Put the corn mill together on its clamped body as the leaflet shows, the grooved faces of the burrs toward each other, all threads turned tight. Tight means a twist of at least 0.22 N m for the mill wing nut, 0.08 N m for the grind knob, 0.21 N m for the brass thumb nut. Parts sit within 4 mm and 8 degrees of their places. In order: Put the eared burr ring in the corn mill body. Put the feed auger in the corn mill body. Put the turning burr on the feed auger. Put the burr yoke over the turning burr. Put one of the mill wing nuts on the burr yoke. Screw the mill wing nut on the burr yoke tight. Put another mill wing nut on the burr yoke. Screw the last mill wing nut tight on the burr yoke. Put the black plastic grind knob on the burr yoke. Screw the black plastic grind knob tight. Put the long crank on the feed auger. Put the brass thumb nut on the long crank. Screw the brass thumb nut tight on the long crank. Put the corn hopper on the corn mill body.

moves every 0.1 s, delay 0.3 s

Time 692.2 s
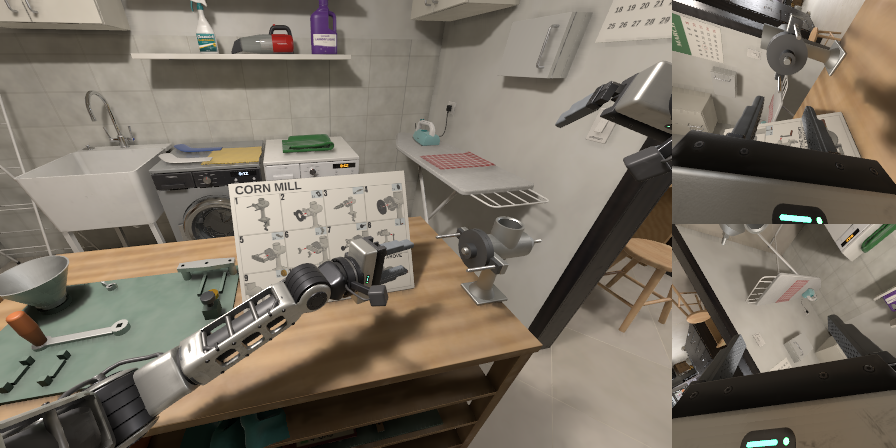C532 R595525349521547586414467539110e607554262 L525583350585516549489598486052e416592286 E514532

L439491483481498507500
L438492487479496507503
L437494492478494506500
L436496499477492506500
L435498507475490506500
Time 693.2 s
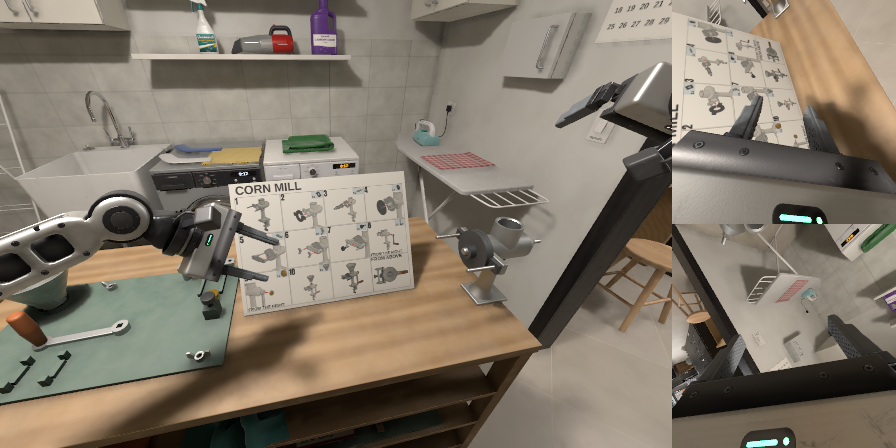C532 R595525349521547586414467539110e607554262 L460577342568566531479558421055e375551272 E514532

L447511540482486509500
L450511541483486509500
L451511540484486509500
L455512537486487510500
L461516532487487510500
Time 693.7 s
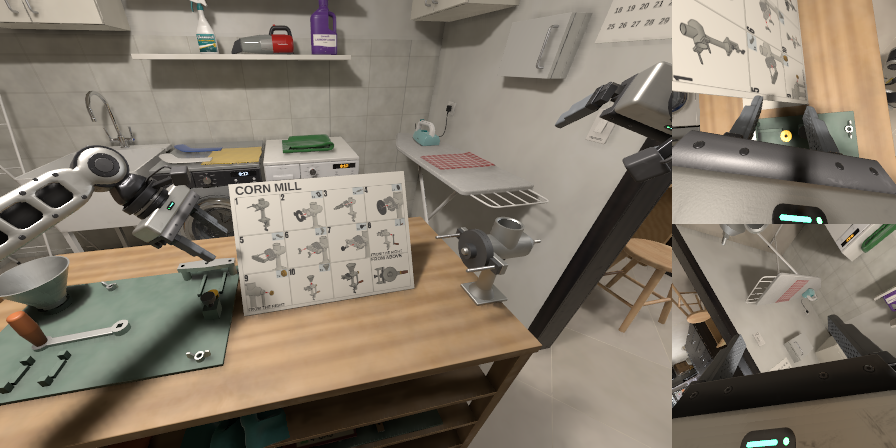C532 R595525349521547586414467539110e607554262 L431581360551584518496524403055e384556286 E514532

L469520527489489509500
L480529520494493506500
L491535513498496503500
L498533507
L502525504500499501500
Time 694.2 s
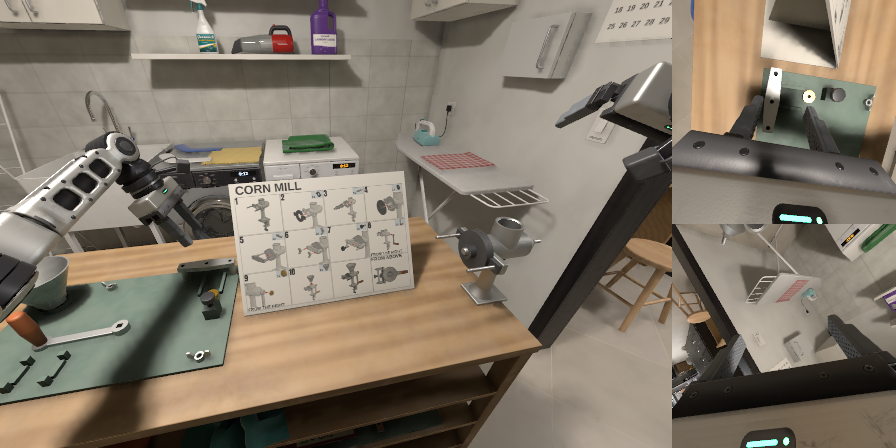C532 R595525349521547586414467539110e607554262 L410589377536593506515501401055e400551304 E514532

L502513502
hold
L500500500
hold
L501502500
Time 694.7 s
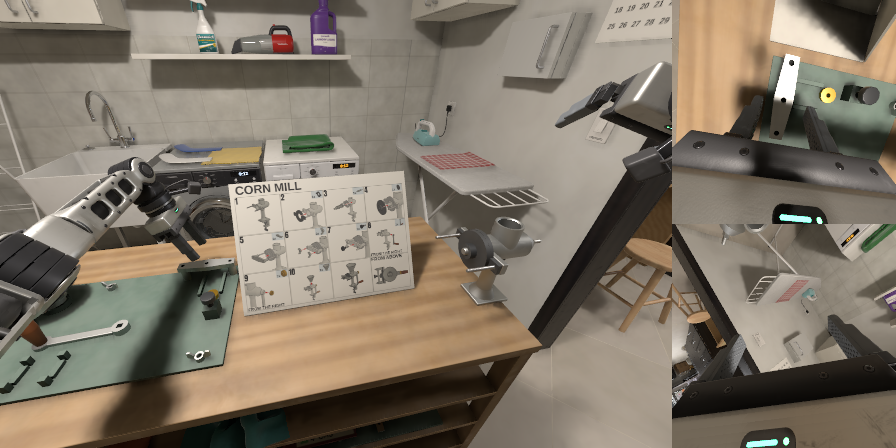C532 R595525349521547586414467539110e607554262 L410602379534594506517500402055e404554305 E514532

L502509500
L503517500
L504522500
L504522500
L504520501
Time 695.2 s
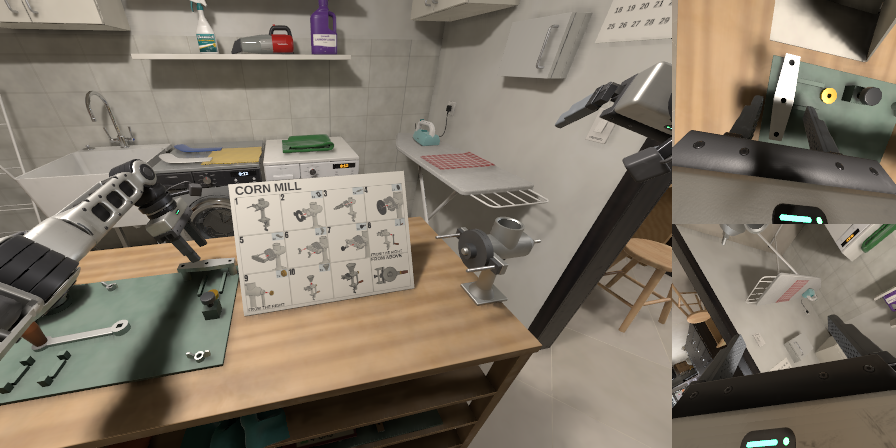C532 R595525349521547586414467539110e607554262 L410604379534594506517500402055e404556305 E514532

L503517501
L502510500
hold
hold
hold
